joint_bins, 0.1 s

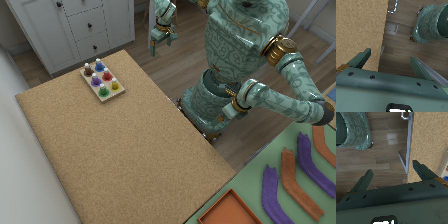R joints 129 45 -104 121 -107 101 -59, 458 -175 914, 1 1 -100, 98 18 1, 110. L joints 105 65 -73 111 -119 120 -84, 492 298 934, 1 -18 -98, -100 0 -1, 110. Torso joints 180. Base. Camera 992 445 1636, -39 -36 -85, -79 61 11

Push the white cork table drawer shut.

done
